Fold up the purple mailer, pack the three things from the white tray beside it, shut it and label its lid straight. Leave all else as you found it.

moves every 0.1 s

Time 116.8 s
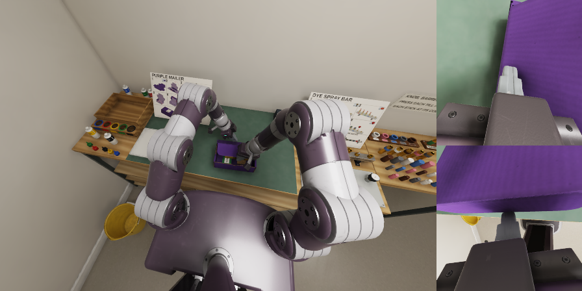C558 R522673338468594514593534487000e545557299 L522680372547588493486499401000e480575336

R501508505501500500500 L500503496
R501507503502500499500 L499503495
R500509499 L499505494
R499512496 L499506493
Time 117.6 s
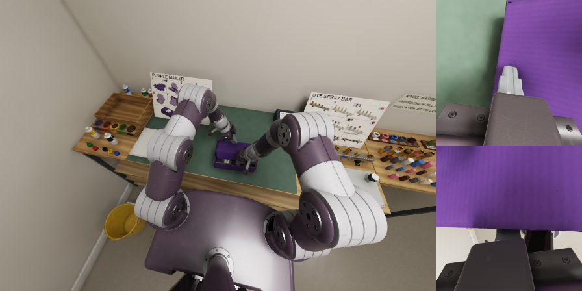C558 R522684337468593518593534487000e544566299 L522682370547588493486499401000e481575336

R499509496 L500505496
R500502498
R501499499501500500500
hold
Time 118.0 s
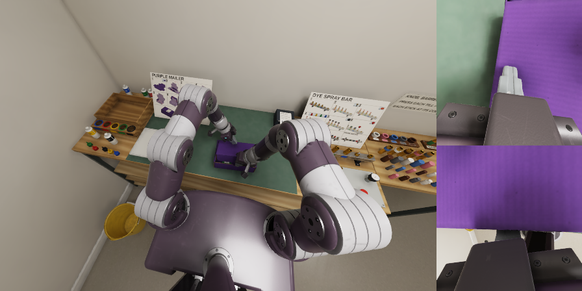C558 R522686336469593519593534487000e544569297 L522683369547588493486499401000e481576336

R500499500
R501499499 L500503497
R507495489498499500500 L500505496
R514489482496498500500 L500507496
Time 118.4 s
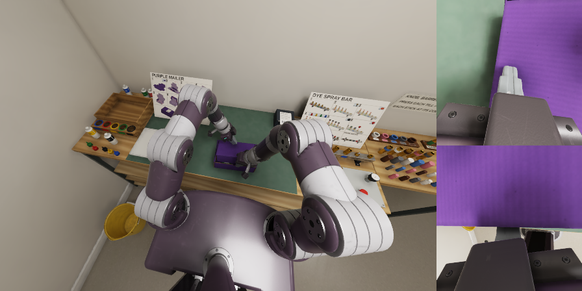C558 R523686334468593518593534487000e545568296 L522683369547588493486499401000e481576336

R512479491494498499500 L500508496
R506473506493498498500 L500508496
R504487520495498498500 L500507497
R505506527
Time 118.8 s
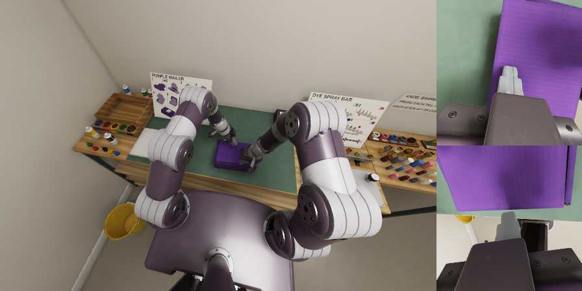C558 R526677335470595511594532487000e547559302 L522685368547588493486499401000e481578336

R504518520
R502523508
R500521500
R500516499 L500499499
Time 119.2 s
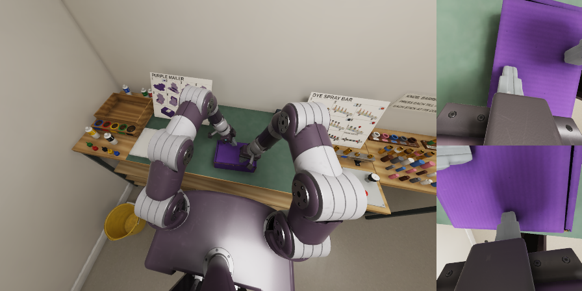C558 R528687341470595510594531488000e547568308 L522686368547588492486498401000e481578336

R500509499 L500484501
L500471503
L500477502
L500491500
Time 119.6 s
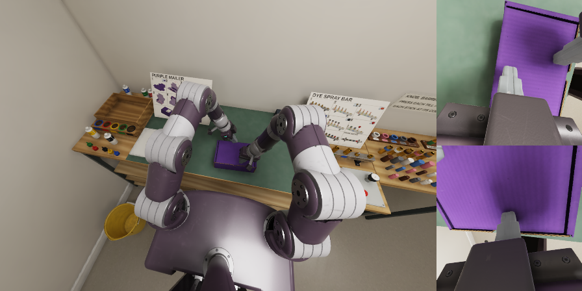C558 R528689342470595510594531488000e547570309 L522678369547588492487499401000e480572334

hold
hold
R506484498499500494500 L480494508502499504528
R514468497499500489500 L461489516504499508500
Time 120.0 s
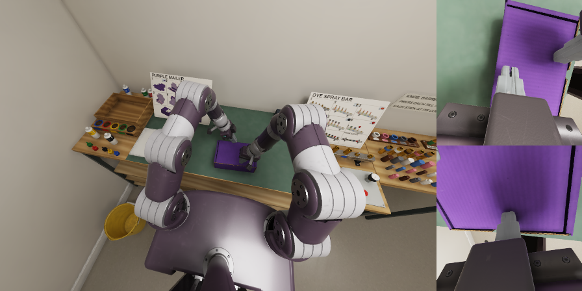C558 R528687341473596509595528487000e546567309 L519677370545589493487499401017e478571334

R523463498498499486500 L452485520505499510500
R531469499496499486500 L451485520505498510500
R538475500494500486500 L452486520505498511500
R541480501493502487530 L456487519505498510500
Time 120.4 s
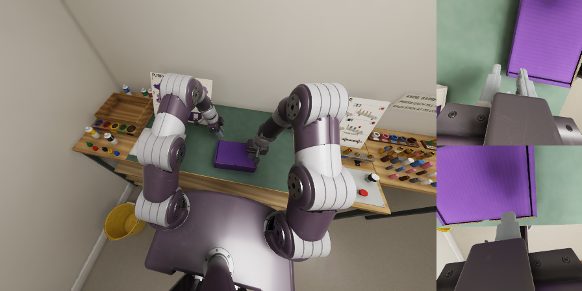C558 R541673341492600504599509488000e548553307 L499671379532595501489504401028e471565333

R537487504495515491500 L472492511503499507500
R529495507499529496500 L489496504
R524500520507533499500
R522501534515531500500 L500499499
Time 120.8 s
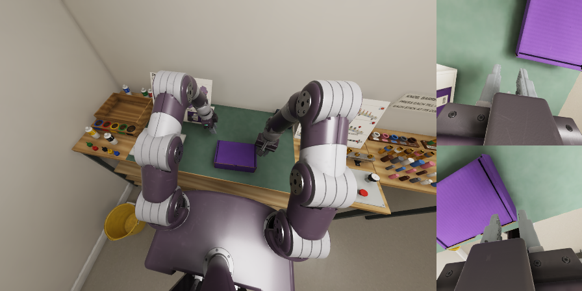C558 R554671346500600505590502456030e552553308 L492669382527596503490506401028e468564333

R522502547522528502500
R522504554527525502500
R525505556529524503500
R526505555531523504500
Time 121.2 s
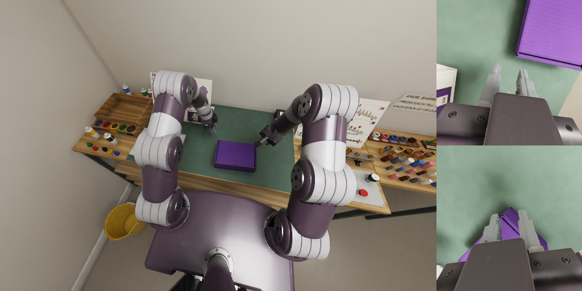C558 R563673368504593538567525430030e557558312 L492669382526596503490506401028e468564332

R528506551532522506500
R529507547532521507500
R530507543532519508500
R531508538533518509500
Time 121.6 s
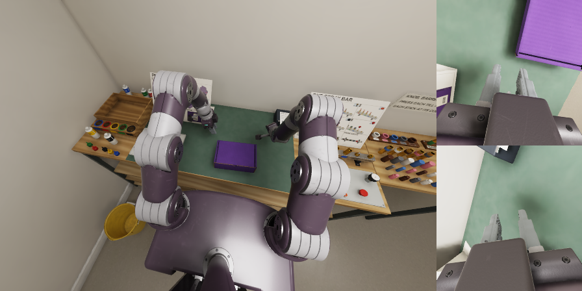C558 R573676387512573568543558431030e562573320 L492669382526596503490506401028e468564332

R529508531532516512500
R527509525531514516500
R524510520530512521500
R521510514526508522500
